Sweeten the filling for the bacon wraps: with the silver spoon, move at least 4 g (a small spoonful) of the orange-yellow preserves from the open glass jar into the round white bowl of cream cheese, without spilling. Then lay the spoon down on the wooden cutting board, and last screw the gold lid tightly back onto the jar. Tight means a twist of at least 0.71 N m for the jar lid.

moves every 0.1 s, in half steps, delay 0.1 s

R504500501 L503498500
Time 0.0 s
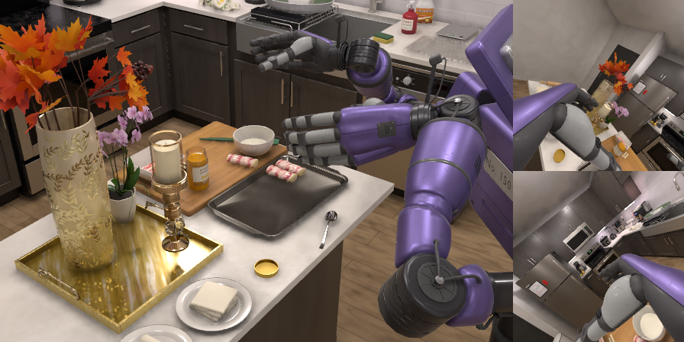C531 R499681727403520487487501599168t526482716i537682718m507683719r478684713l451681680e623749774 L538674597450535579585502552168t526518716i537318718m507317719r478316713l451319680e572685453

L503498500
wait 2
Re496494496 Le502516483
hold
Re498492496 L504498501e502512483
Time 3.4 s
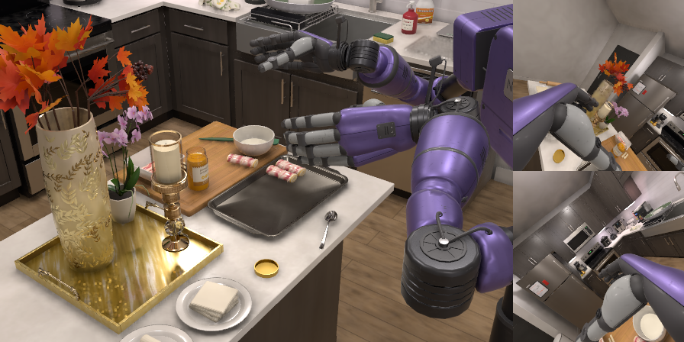C531 R499681727403520487487501599168t526481716i537682718m507683719r478684713l451681680e658735760 L538674597451535580585502552168t526518716i537318718m507317719r478316713l451319680e576665447

Re499474486 Le512490481
Re496474486 Le512488481
Re496474486 Le512488481
Re495474485 Le512488481
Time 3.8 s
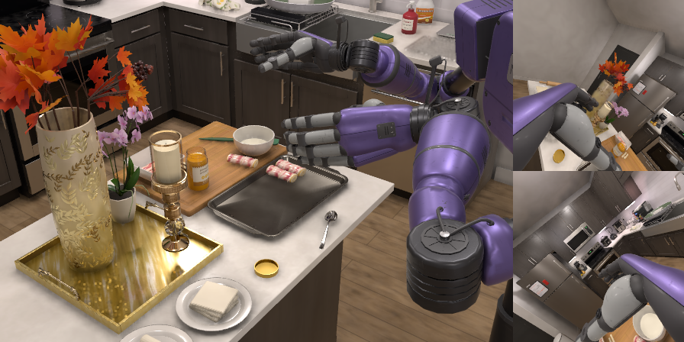C531 R499681727403520487487501599168t526481716i537682718m507683719r478684713l451681680e664729757 L538674597450535580585502552168t526518716i537318718m507317719r478316713l451319680e577662446

Re495474485 Le513486482
Re492474485 Le513486482
Re492474485 Le513486482
Re492474485 L504498501e513484482
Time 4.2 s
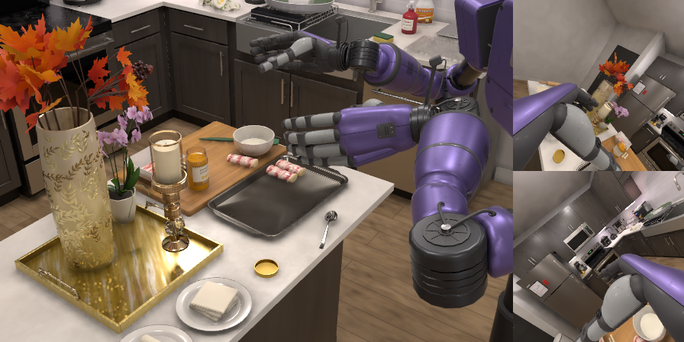C531 R499681727403520487487501599168t526481716i537682718m507683719r478684713l451681680e671722754 L538674597450535580585502552168t526518716i537318718m507317719r478316713l451319680e579658445

Re491474483 Le513482482
Re489472485 Le512480484
R506498503e488474486 Le512480484
Re484478485 Le512482484
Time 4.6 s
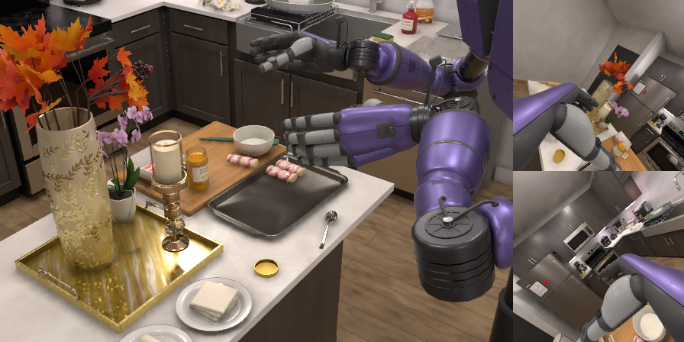C531 R499681727403520487487501599168t526481716i537682718m507683719r478684713l451681680e676715751 L538674597450535579585502552168t526518716i537318718m507317719r478316713l451319680e581654445

R504500501e479482487 Le512486484
Re478486488 Le511486485
Re477488487 Le509486484
Re475490489 Le509486484
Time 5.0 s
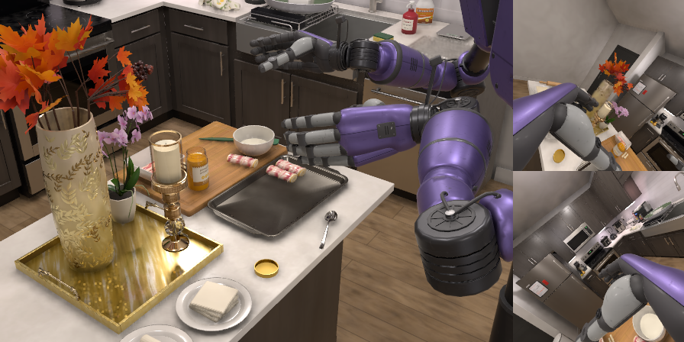C531 R499681727403520487487501599168t526481716i537682718m507683719r478684713l451681680e679711749 L538674597450535579585502552168t526518716i537318718m507317719r478316713l451319680e582651445

Re474490490 L504496501e509488484
R504498501e474492490 Le508488485
Re473494491 Le508488485
Re471496493 Le508490485
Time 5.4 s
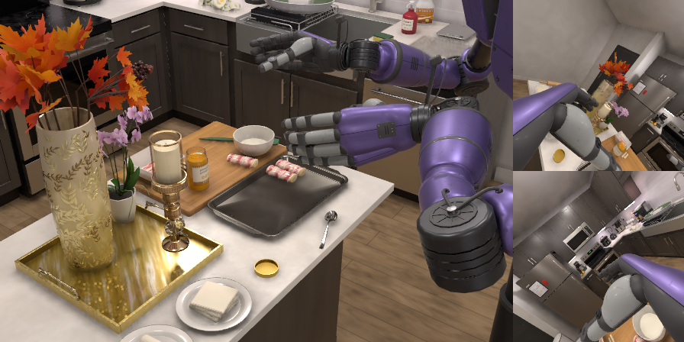C531 R499681727403520487487501599168t526481716i537682718m507683719r478684713l451681680e681708748 L538674597450535579585502552168t526518716i537318718m507317719r478316713l451319680e582650444

R504498501
Re468500493 Le508492485
hold
hold
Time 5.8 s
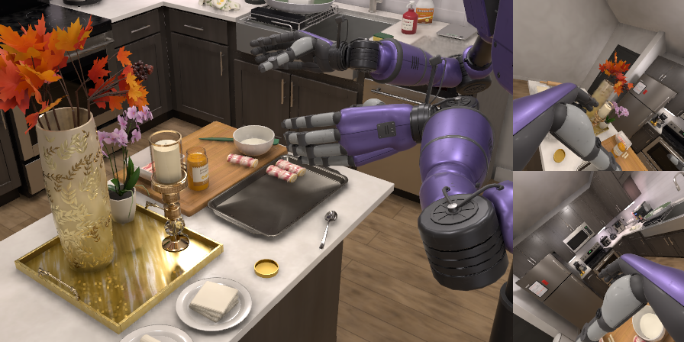C531 R499681727403520487487502599168t526481716i537682718m507683719r478684713l451681680e682706747 L538674597451535579585502552168t526518716i537318718m507317719r478316713l451319680e583649444

hold
hold
hold
Ri499500500m500495500
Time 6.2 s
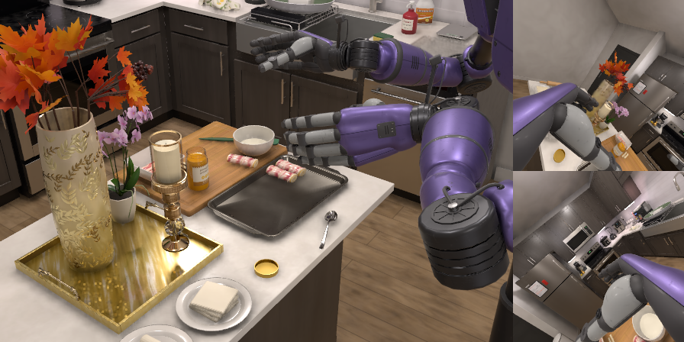C531 R499681727403520487487502599168t526481716i537682718m507683719r478684713l451681680e682706747 L538674597451535579585502552168t526518716i537318718m507317719r478316713l451319680e583649444

Ri496500500m500466495r500478502l501494503
Ri493500499m501418469r500432488l504453512
Ri492500499m503406428r503395442l511404488
Ri494501499m504438423r505416413l512399437
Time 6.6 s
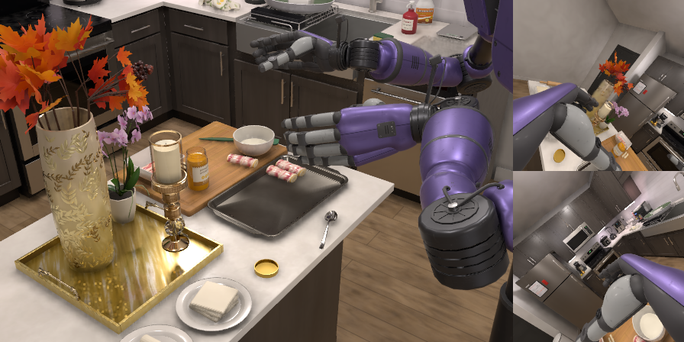C531 R499681727403520487487502599152t526482716i533682718m507638711r478652713l452665687e682706747 L538674597451535579585502552168t526518716i537318718m507317719r478316713l451319680e583649444

Rm503479448r503463423l507443420
Ri499500500m501498483
Rm500499494r500501489l499505482
Rr501500497l500502494
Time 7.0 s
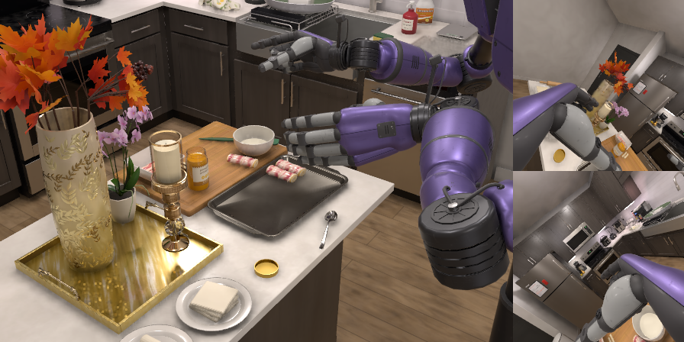C531 R499681727403520487487502599122t526481716i527683717m511577633r482569619l463566613e682706747 L538674597451535579585502552168t526518716i537318718m507317719r478316713l451319680e583649444

Rr500501498l500501495
Rr500501498l501500497
Rl501500497
hold
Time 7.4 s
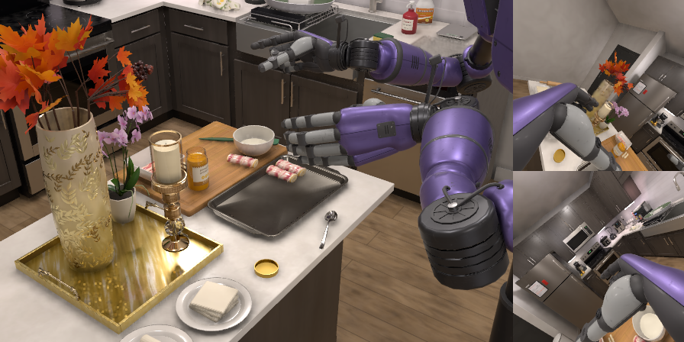C531 R499681727403520487487502599122t526481716i527683717m511576630r482570616l462569606e682706747 L538674597451535579585502552168t526518716i537318718m507317719r478316713l451319680e583649444

hold
hold
hold
hold
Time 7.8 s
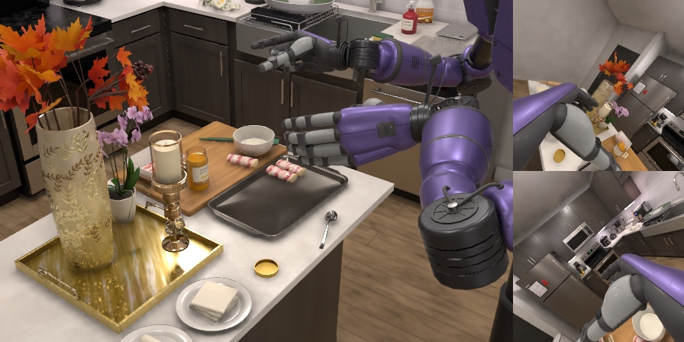C531 R499681727403520487487502599122t526481716i527683717m511576630r483570616l463569604e682706747 L538674597451535579585502552168t526518716i537318718m507317719r478316713l451319680e583649444

hold
hold
hold
hold
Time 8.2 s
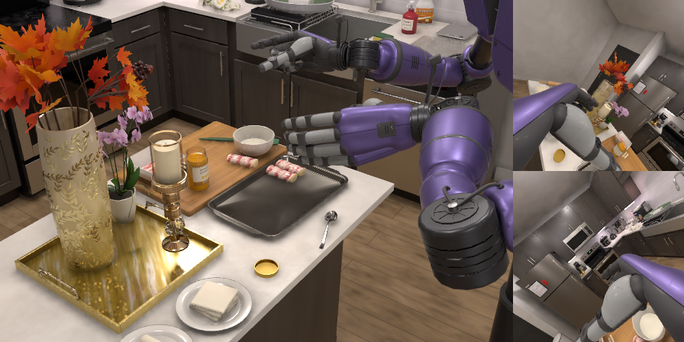C531 R499681727403520487487502599122t526481716i527683717m511576630r483570616l463569604e682706747 L538674597451535579585502552168t526518716i537318718m507317719r478316713l451319680e583649444

hold
hold
hold
hold
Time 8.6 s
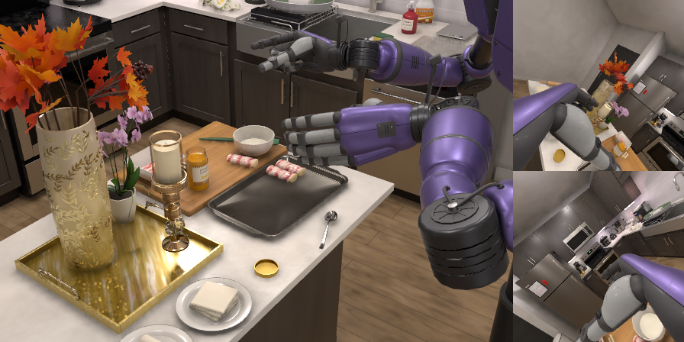C531 R499681727403520487487502599122t526481716i527683717m511576630r483570616l463569604e682706747 L538674597451535579585502552168t526518716i537318718m507317719r478316713l451319680e583649444

hold
hold
hold
hold
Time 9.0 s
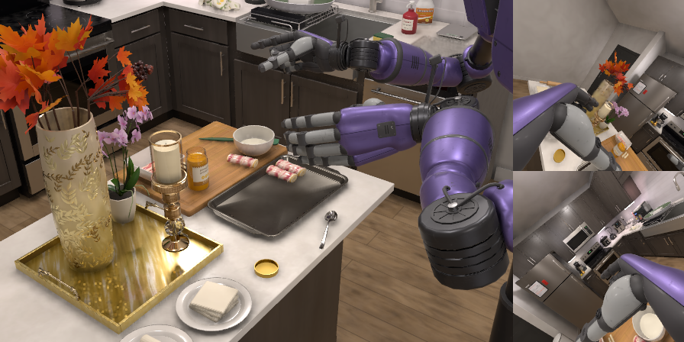C531 R499681727403520487487502599122t526481716i527683717m511576630r483570616l463569604e682706747 L538674597451535579585502552168t526518716i537318718m507317719r478316713l451319680e583649444

hold
hold
hold
hold
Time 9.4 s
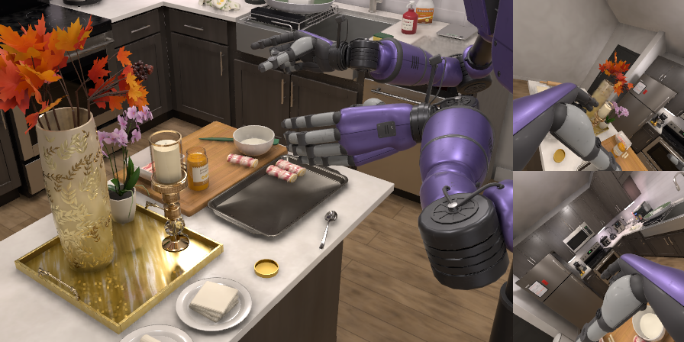C531 R499681727403520487487502599122t526481716i527683717m511576630r483570616l463569604e682706747 L538674597451535579585502552168t526518716i537318718m507317719r478316713l451319680e583649444

hold
hold
hold
hold
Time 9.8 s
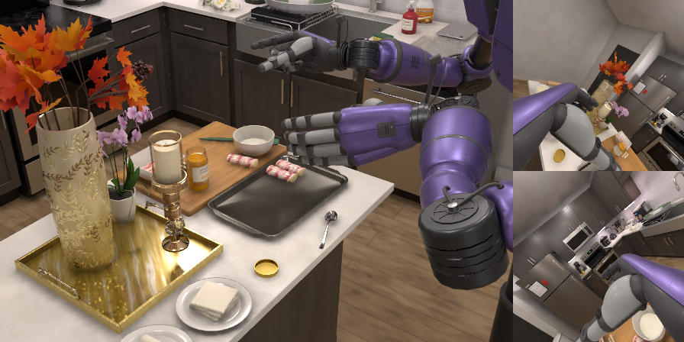C531 R499681727403520487487502599122t526481716i527683717m511576630r483570616l463569604e682706747 L538674597451535579585502552168t526518716i537318718m507317719r478316713l451319680e583649444

R505508494505498494500t500502501i500491502
R505518486511496488500t500510501i500482502
R503526479516494482500t500513501i500483501e450480522
R503532473520492478500t500513501i500488500e441472530
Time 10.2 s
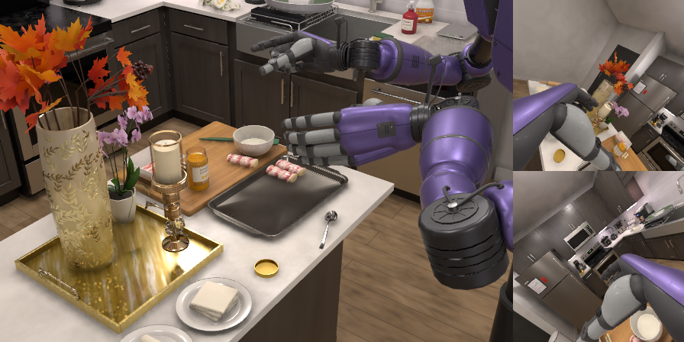C531 R499683725404525487486498599114t526484716i527672719m511576630r483570616l463569604e681704749 L538673597451535579585502552168t526518716i537318718m507317719r478316713l451319680e583649444

R504538469523492475500i500488500e435468533
R504542466523490472500i500487500e428470529
R501540466523490472500t499504498i499487500e423474525
R501540466523490472500t500510500i500487500e419476521
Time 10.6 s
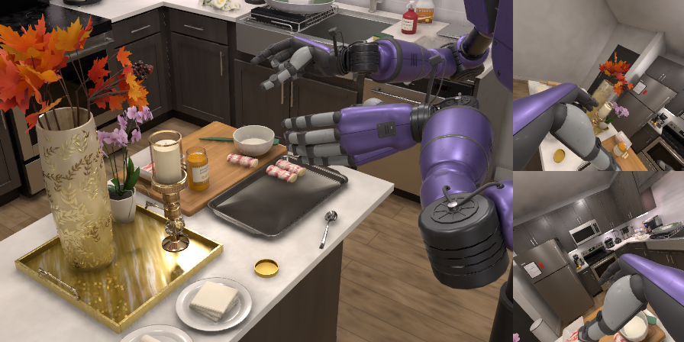C531 R500693719411544488479485597091t527497718i527653719m511576630r483570616l463569604e675698756 L538673597450535579585502552168t526518716i537318718m507317719r478316713l451319680e583648444

R501542463524488470500t500512500i500488500
R501542463522488469500t500512500i500488500
R504542463521488471500t500511500i500488497
R508544459521488471500t500511500i500488490e422496494
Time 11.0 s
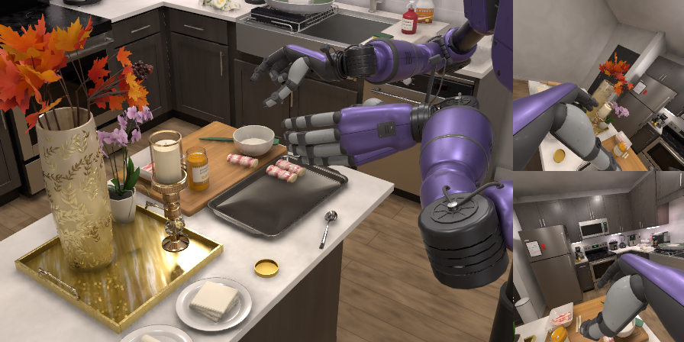C531 R500704711423563493470474592070t526510718i526637719m511576630r483570616l463569604e663693760 L538674597450535579585502552168t526518716i537318718m507317719r478316713l451319680e583649444

R512546457521486471500t500511500i501488482
R516546455520484472500t500511500i502489483
R521550449518482471500t500511500i502490490
R530552446518482471500t500511495i502490496
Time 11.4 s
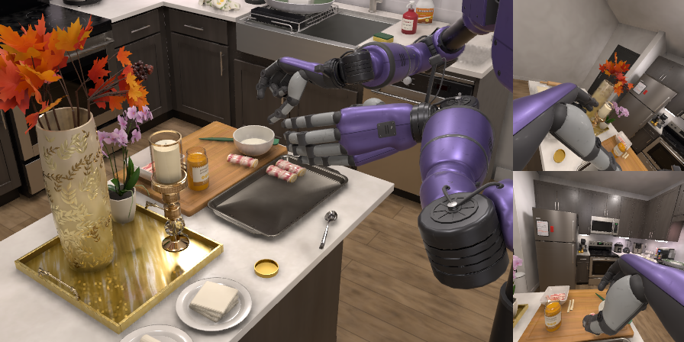C531 R503715702438579499456466583047t526524718i528620701m511576630r483570616l463569604e652692759 L538674597450535579585502552168t526518716i537318718m507317719r478316713l451319680e583648445

R537554441515482471500t500512489i501494499e448518472
R542556438514480472500t502512486i501494500e453518471
R549556437514480472500t502513483i500495500e459520471
R555558433511478473500t502510488i500496500
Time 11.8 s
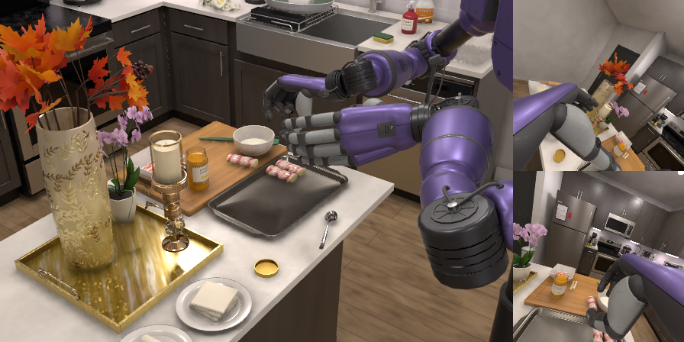C531 R512729689458590506438466570024t528543705i530610698m511576630r483570616l463569604e643696754 L538674597450535579585502552168t526518716i537318718m507317719r478316713l451319680e583649444

R557556433509478473500t501507494
R562556435507478474500t500505499
R565554434504480477500t500505500e479524470
R569554436504480477500t500504500
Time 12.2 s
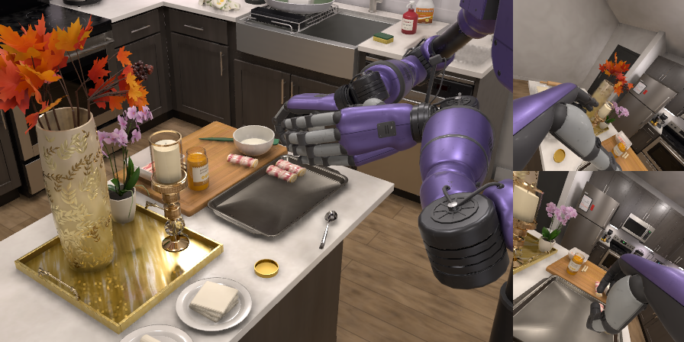C531 R524740676472596509424472559014t529551696i530608698m511576630r483570616l463569604e642699750 L538674597450535579585502552168t526518716i537318718m507317719r478316713l451319680e583648444

R569552436504480477500t500504500
R569550436504480477500
R569552436502480477500
R569552436502480477500e482526463
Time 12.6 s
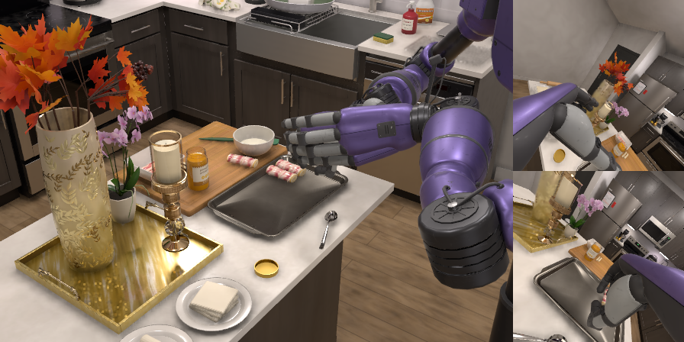C531 R541753661488598512412483544009t529556696i530608698m511576630r483570616l463569604e641705743 L538674597450535579585502552168t526518716i537318718m507317719r478316713l451319680e583649444

R568550437503482479500m499501500e480526460
R562546443503482481500i501499500
R550538451502486483500
R538528464499490486500
